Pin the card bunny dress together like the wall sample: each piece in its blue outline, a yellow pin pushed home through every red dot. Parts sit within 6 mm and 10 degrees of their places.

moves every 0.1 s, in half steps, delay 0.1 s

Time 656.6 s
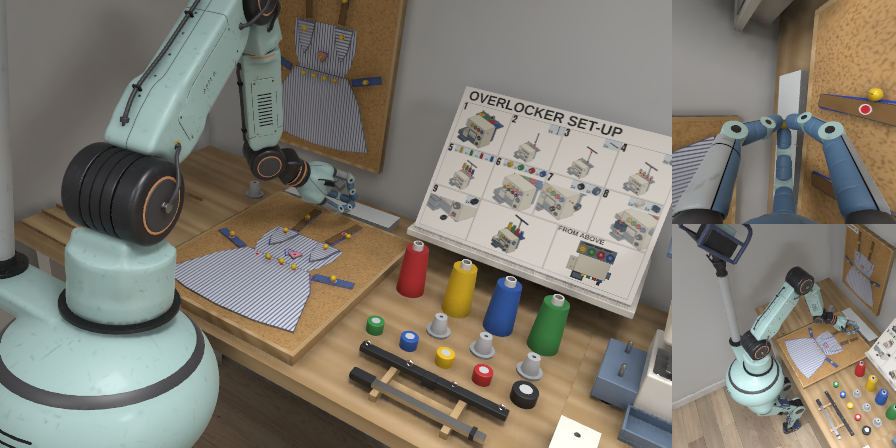C530 R520655553576548544453587487005t500490646i509505646m490506646e464543498

R541524532498490466500
R533518526498494473500
R524512518497496480500
R513506510499498489500
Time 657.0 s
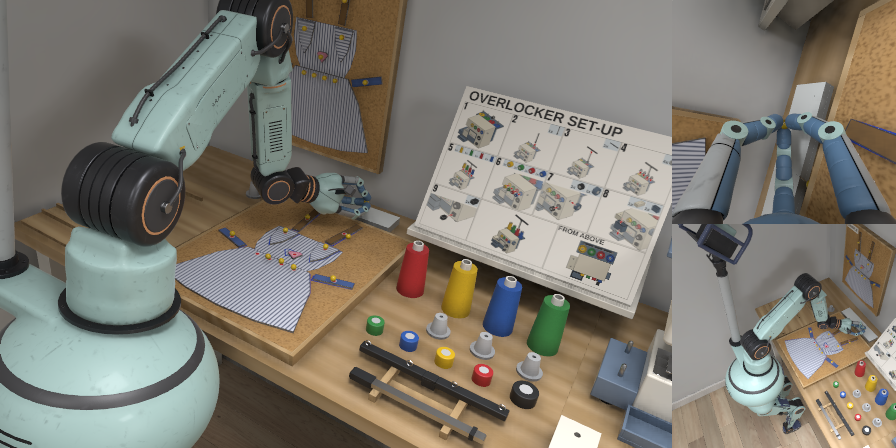C530 R528659559582532548472595484005t500490646i509505646m490506646e468555505

hold
R498500499501500498500
hold
hold
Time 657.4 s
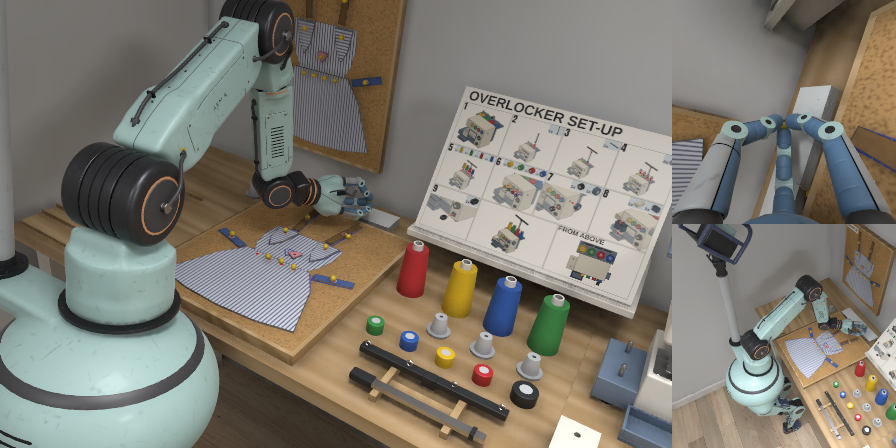C530 R528659559582530548474595484005t500490646i509505646m490506646e468556506

hold
R500506500
R499512502499498502500
R497514500
R497512500502500501500
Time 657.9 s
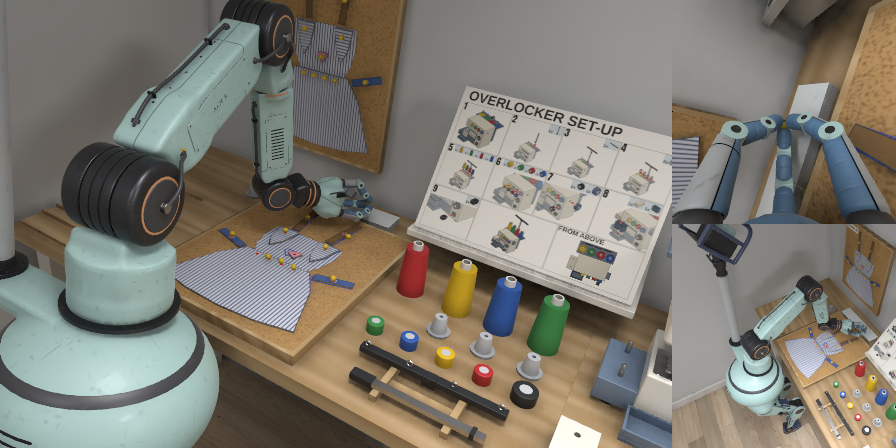C530 R528661559582531548474595483005t500490646i509505646m490506646e469557506

R499508502502500501500
hold
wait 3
R500502500
hold
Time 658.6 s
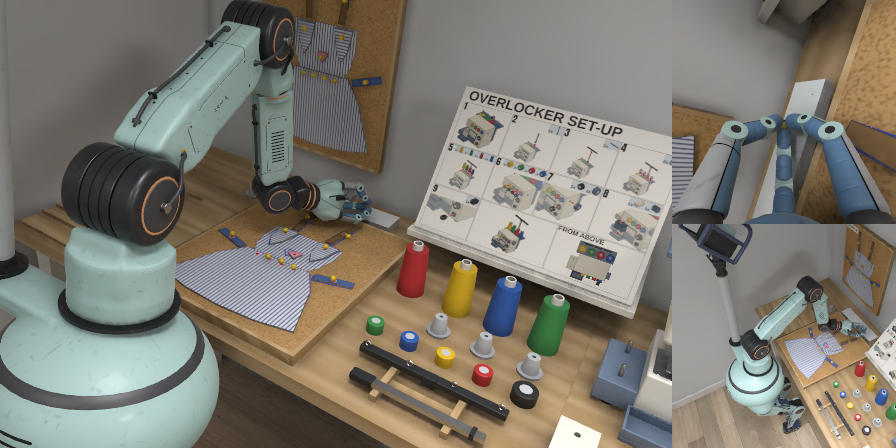C530 R528662559582531549473595484005t500490646i509505646m490506646e469558506

R500504500
hold
hold
R500504500
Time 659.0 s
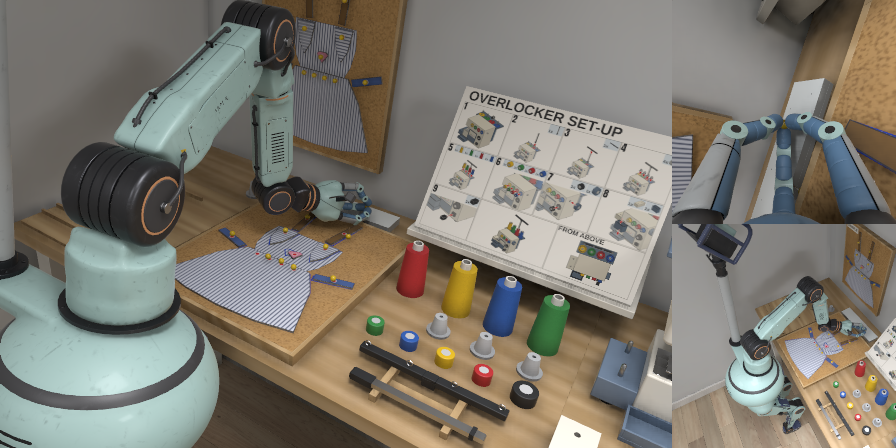C530 R528662559582531549473595484005t500490646i509505646m490506646e469559507

hold
R500500500
hold
hold
